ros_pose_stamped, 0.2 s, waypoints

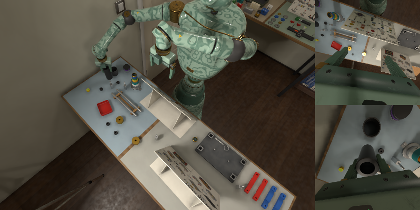R 506 -514 912, -1 1 -100, -72 69 2, 51. L 476 -3 1293, 0 0 -100, 0 100 0, 110. Base. Camera 923 337 1941, -38 -30 -87, -65 76 2
right_pose: {position: {x: 0.5056, y: -0.5135, z: 0.9118}, orientation: {x: 0.393, y: -0.919, z: -0.008, w: 0.002}}
right_gripper: {position: 0.0509}
left_pose: {position: {x: 0.4760, y: -0.0028, z: 1.2934}, orientation: {x: 0.001, y: -1.000, z: 0.000, w: 0.001}}
left_gripper: {position: 0.1100}
base: {forward: 0.0000, left: 0.0000, turn_left: 0.000}

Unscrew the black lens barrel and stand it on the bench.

right_pose: {position: {x: 0.5078, y: -0.5173, z: 0.8771}, orientation: {x: 0.393, y: -0.919, z: -0.003, w: 0.001}}
right_gripper: {position: 0.0407}
left_pose: {position: {x: 0.4757, y: -0.0024, z: 1.2935}, orientation: {x: 0.000, y: -1.000, z: 0.000, w: 0.001}}
base: {forward: 0.0000, left: -0.0001, turn_left: 0.000}
